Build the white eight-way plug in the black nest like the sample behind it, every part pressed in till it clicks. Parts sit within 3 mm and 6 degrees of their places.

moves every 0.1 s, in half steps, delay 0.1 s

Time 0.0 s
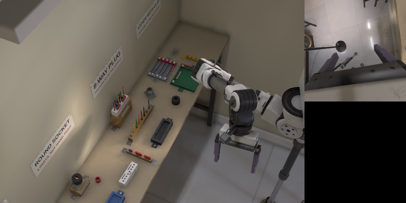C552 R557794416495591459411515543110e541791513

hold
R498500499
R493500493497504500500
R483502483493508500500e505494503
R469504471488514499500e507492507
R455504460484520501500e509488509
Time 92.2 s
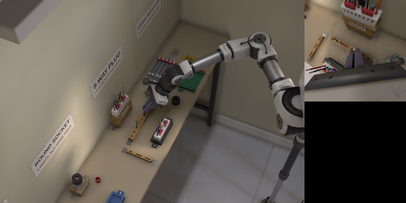C552 R480864528443581486478502597003e600801557

hold
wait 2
R502470501
R503440500500498500500
R514418488500488500500
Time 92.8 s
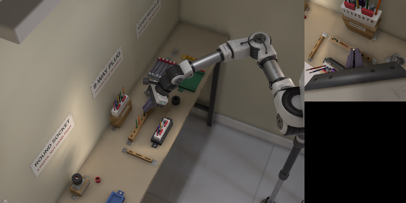C552 R480860528443581486478501597003e601798557

R526420470500478500500
R548444446500470500500
R565472429500468500500
R575498429500470500500
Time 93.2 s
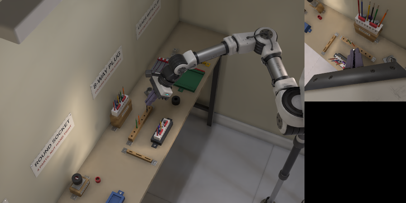C552 R487846520446581477462501593003e607794558

R571514442498472499500e540526506
R548532463498480499500
R523542482498490499500
R506532495500496500500
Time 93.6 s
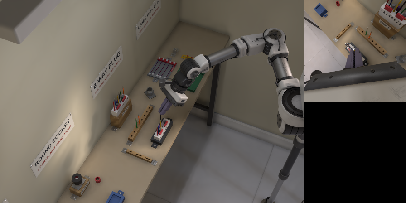C552 R500850510450581468447501585003e613799559

R501516498
hold
R500502500
hold
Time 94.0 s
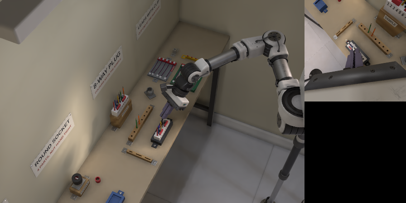C552 R500854509451581468447501585003e613800559

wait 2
R499504502
R499506502498498499500
R499510502
R500510500
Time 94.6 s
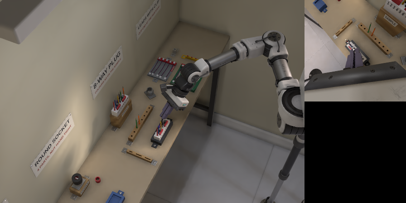C552 R500854509451581467446502584003e613802559

R500512500
R500512500
R500512500
R500512500
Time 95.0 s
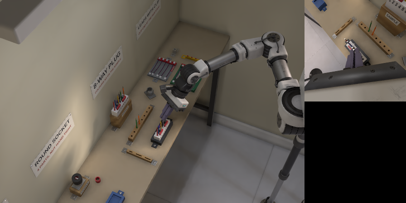C552 R500857510451581467446502584003e613803559

R501512498
R500512500
R500512500
R500512500
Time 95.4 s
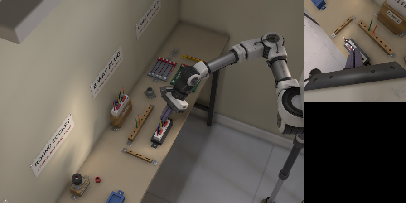C552 R500859510451581467446502584003e613804559

R501512498
R501514498
R501514498
R500518500
